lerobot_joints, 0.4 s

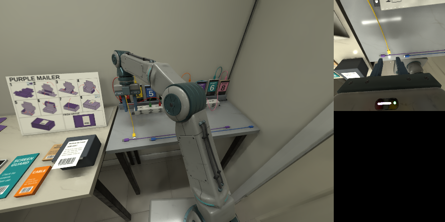R joints -20 31 26 60 -2 107 37, 461 311 133, -32 -4 -95, 12 -99 0, 37. Torso joints 220. Head -2 38. Camera 10 147 464, 79 -3 -61, -3 -100 0
{"j1.pos": -20.0, "j2.pos": 31.0, "j3.pos": 25.6, "j4.pos": 59.9, "j5.pos": -1.9, "j6.pos": 106.7, "j7.pos": 36.8, "grip.pos": 34, "t1.pos": 220.0, "pan.pos": -1.9, "tilt.pos": 37.8}

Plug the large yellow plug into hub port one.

{"j1.pos": -19.0, "j2.pos": 38.4, "j3.pos": 26.3, "j4.pos": 61.7, "j5.pos": 5.1, "j6.pos": 112.8, "j7.pos": 38.2, "grip.pos": 34, "t1.pos": 220.0, "pan.pos": -1.9, "tilt.pos": 37.8}
